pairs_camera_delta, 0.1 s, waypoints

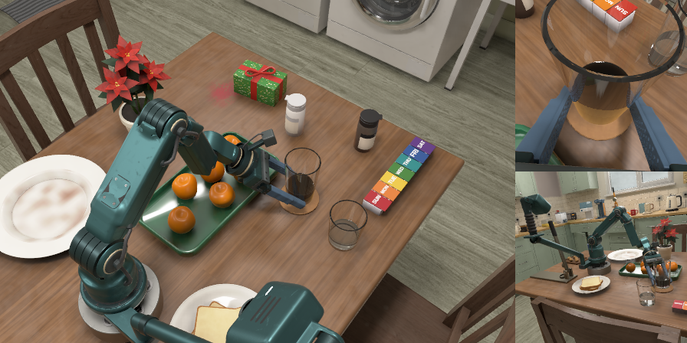R 86 40 1109, 76 39 51, 3 77 -63, 62. Camera 917, 0 -63 -78

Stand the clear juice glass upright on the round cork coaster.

position x=+0 y=+4 z=+5 rotation rx=+0.0 ry=+0.1 rz=+0.0 grip=-10
